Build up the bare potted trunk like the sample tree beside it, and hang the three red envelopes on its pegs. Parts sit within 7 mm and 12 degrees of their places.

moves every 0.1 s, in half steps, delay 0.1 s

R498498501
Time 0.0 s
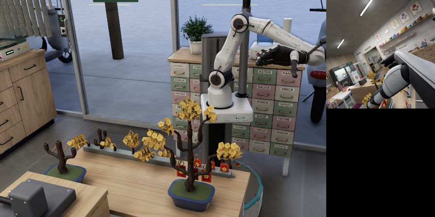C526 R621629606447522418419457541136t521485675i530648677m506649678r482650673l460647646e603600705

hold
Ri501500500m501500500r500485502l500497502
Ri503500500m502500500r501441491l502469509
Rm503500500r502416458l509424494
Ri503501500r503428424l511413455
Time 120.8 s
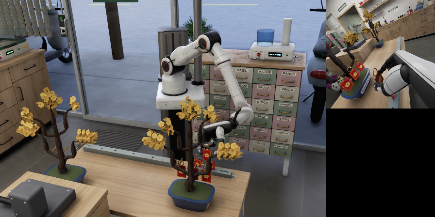C526 R537728592467553422408500539019t521539676i522596678m509562594r486558584l470558576e554616681

R393498513500506500500
R393500511m500501497r500502498l500501498
R396500507501506502500
R396500507501506502500
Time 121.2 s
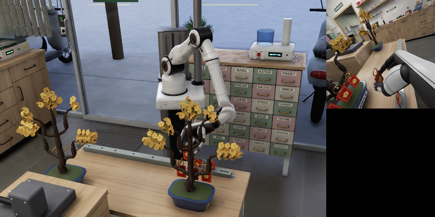C526 R514728595465553423409500541020t521539676i522596678m509563590r486559580l469559573e543610679

R396500507500506500500
R391498507500506500500
R391496507
R394496508501504502500
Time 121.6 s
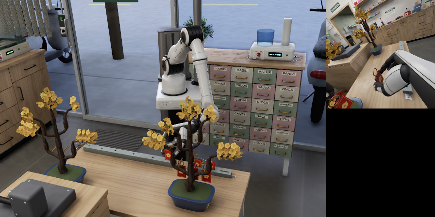C526 R491728596463554425410500544020t521539676i522596678m509563589r486560580l469560572e531607677

R392494509499506503500
R392494509498506501500
R395496510
R392494509500504500500
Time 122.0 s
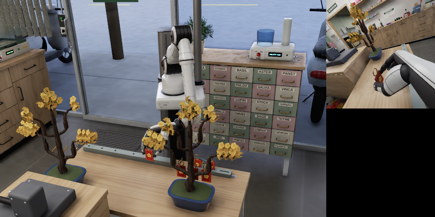C526 R471728597460554426411499547020t521539676i522596678m509563589r486560580l469560572e518605676

R393494511501504502500
R394492512499504503500
R393492513
R394492512
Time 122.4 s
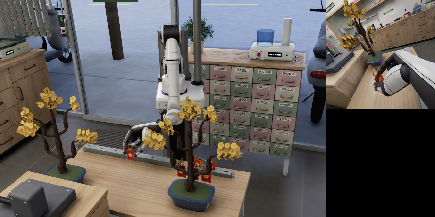C526 R444727600459554427412499548020t521539676i522596678m509563589r486560580l469560572e504604676

R394492512500502500500
R393492513500500500500t502516497m500501500r499501499
R394492515500498500500
R395492517500496500500
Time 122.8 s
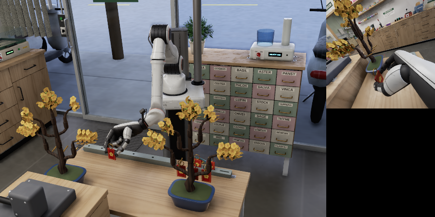C526 R424726602459554427413499549020t521539676i522596678m509563589r486560580l469560572e491603679

R392490516500494500500
R392490516500490500500
R401492515500488500500
R423494513500490500500
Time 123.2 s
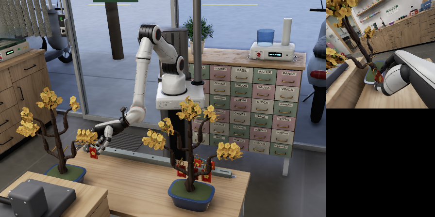C526 R398724605464554424410500543020t522539677i522596678m509564589r485561579l469560572e477603684

R450494510500494500500
R475494506
hold
hold
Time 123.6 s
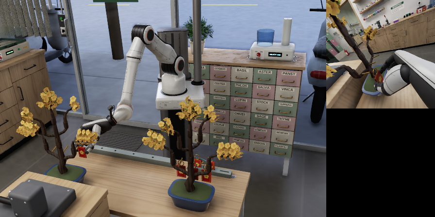C526 R386724607468555423408500538020t522539677i522596678m509564589r485561579l469560572e470604688

hold
R500498500
hold
hold
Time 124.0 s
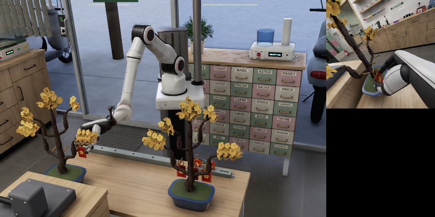C526 R386723607468555423408500538020t522539677i522596678m509564589r485561579l469560572e470604688

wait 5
R504498502
hold
hold
hold
R495500484504498500500
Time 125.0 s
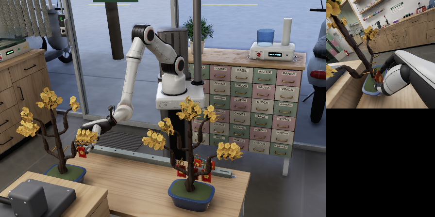C526 R387724607468555423408500538020t522539677i522596678m509564589r485561579l469560572e470604688

R489504467508496497500
R484506460
R485508462503500498500
R490512473
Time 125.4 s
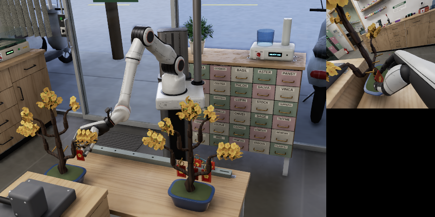C526 R384725601470558424407500537020t522539677i522596678m509564589r485561579l469560572e469607686

R496516486
R497510495
hold
R502500503
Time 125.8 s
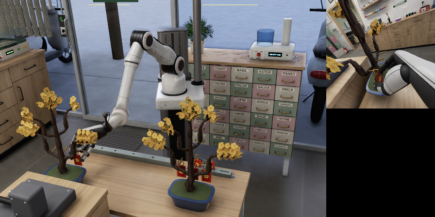C526 R382728597470559425407500537020t522539677i522596678m509564589r485561579l469560572e468610683

hold
Rt501512497i501489498
Rt500504499i500496499
Rt500499500i500501500
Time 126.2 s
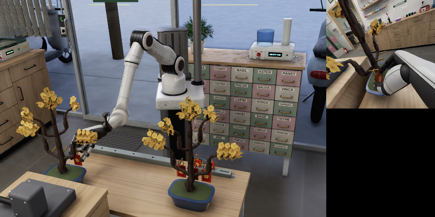C526 R382728597470559425407500537020t523539677i522596678m509564589r485561579l469560572e468610683

R501502502i500501500
Rt499498500i500502500
Rt499498500i500502500
Rt499494500i500505500m500499503r500499502l500499502
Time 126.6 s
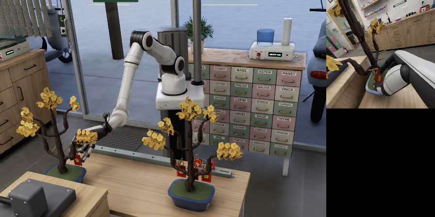C526 R382729597470559425407500537023t523537677i522599678m509564589r485561579l469560572e468611683

Ri500504500m500499508l501496504
Ri500501500m500497511r500497509l500498504
R503494505t500500499i500497500m500498510r500498506l501498507
R510484520t500501500m500500508l501499505
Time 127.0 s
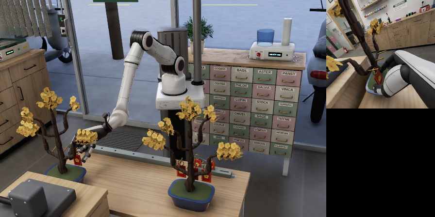C526 R382728597470559425407500537029t522531677i522602678m509561598r486558585l469557576e468611683

R516470537m500500503r500500503
R531460549m500501503l501500502
R549458552499502503500r500500503l501500502
R578470538499506503500m500501502r500500503l501500502
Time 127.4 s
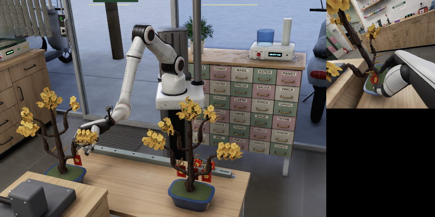C526 R387722605469558425407500538027t522532677i522600678m509561604r486558589l469556581e471604688

R601488517498508501500r500500503l500500503
R610502502498510504500r500500503l500500502
R613508495498510504500
R611512492498508501500
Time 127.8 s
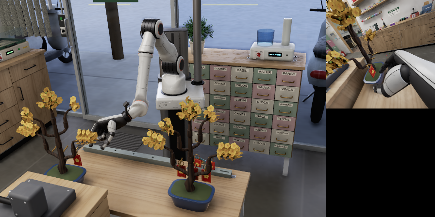C526 R408720609463557426410498544027t522532677i522600678m509562605r486557593l469556584e482598688

R611512492498504501500
R613512495498502501500
R613510495500502500500
R610510499
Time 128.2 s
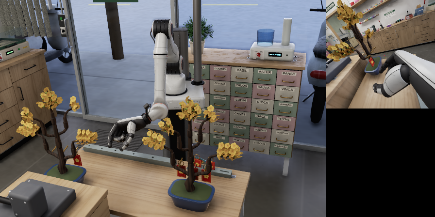C526 R432722607459556428412497547027t522532677i522600678m509562605r486557593l469556584e496598683

R609510500
R607508501497498499500
R607508501
R609510504499496498500
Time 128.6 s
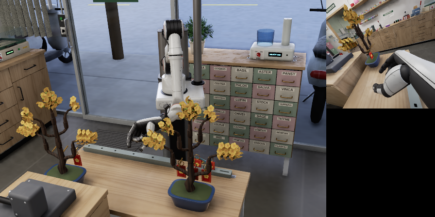C526 R456724607459555427412498548027t522532677i522600678m509562605r486557593l469556584e510599681

R609510504
R610508506499496498500
R609508507
R607510508498496497500
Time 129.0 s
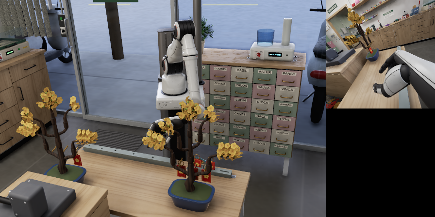C526 R480725608460555426411498546027t522532677i522600678m509562605r486557593l469556584e524600681

R608512510498494497500
R608510510
R608512510499496498500
R606514511499494498500
